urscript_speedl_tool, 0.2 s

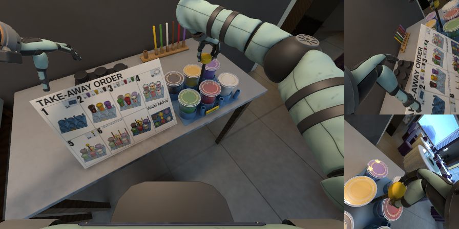R 141 348 511, 0 100 -1, 95 0 32, 41, tips 13 9 105, 20 63 105, 5 62 105. L -293 258 306, 1 100 0, -24 0 -97, 81, tips 13 24 95, 18 -102 96, 3 -103 97. Base. Head 0 52. Camera 583, 0 83 55, 100 0 0

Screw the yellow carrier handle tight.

speedl(in_tool([0.000, -0.007, 0.005, -0.01, 0.01, -0.16]), a=5) # right
rq_move(170) # right
set_thumb([-0.002, -0.045, 0.005]) # right
set_index([0.005, 0.032, 0.006]) # right
set_middle([-0.002, 0.034, 0.011]) # right
speedl(in_tool([0.000, 0.000, 0.000, 0.00, 0.00, 0.00]), a=5) # left
rq_move(0) # left
set_thumb([0.000, 0.000, 0.000]) # left
set_index([0.000, 0.000, 0.000]) # left
set_middle([0.000, 0.000, 0.000]) # left
set_base([0.000, 0.000, 0.00])
set_head([0.00, 0.00])
